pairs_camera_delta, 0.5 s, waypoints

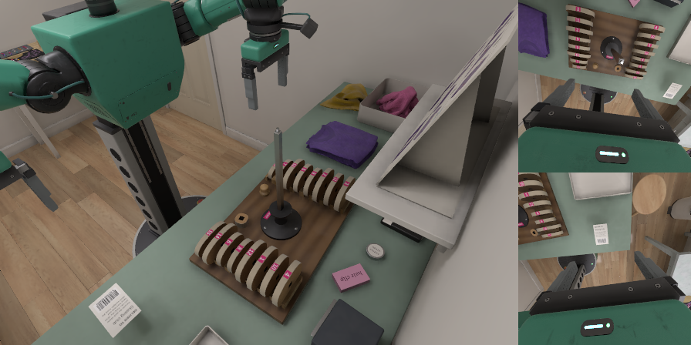R -366 84 432, 7 73 69, -57 59 -57, 110. L 21 -184 673, 7 72 69, -57 59 -57, 110. Base. Camera 776, -7 -72 -69

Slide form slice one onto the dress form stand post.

R: position x=-1 y=+5 z=-1 rotation rx=+0.1 ry=+0.1 rz=+0.0 | L: position x=-1 y=+4 z=-3 rotation rx=+0.1 ry=+0.1 rz=+0.0
